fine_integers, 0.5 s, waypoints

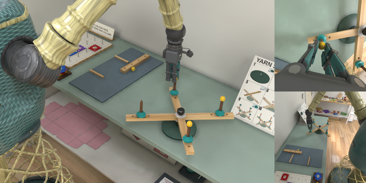R 681 -367 154, -5 -6 -100, -95 -29 7, 20. Base. Camera -489 -1147 1109, 61 52 -60, 66 -75 2
68086,-36721,15449,24639,-18165,-74,1954,0,0,0

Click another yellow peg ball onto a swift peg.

67852,-37029,16682,25002,-18432,-80,16,-5,0,11
